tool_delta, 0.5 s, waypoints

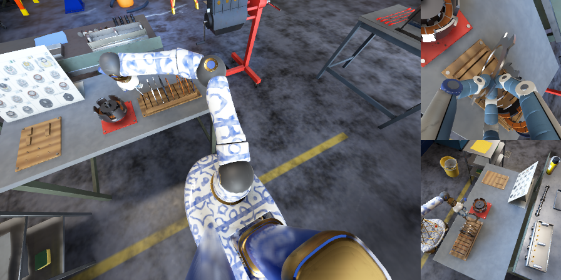R -385 494 573, -25 80 55, 68 -26 69, 0, tips 0 -8 145, 4 4 145, -5 4 145. Base. Camera 688, 0 88 47, 100 0 0

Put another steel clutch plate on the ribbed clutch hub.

R520428491480519434552t500534472i462476453m537477455
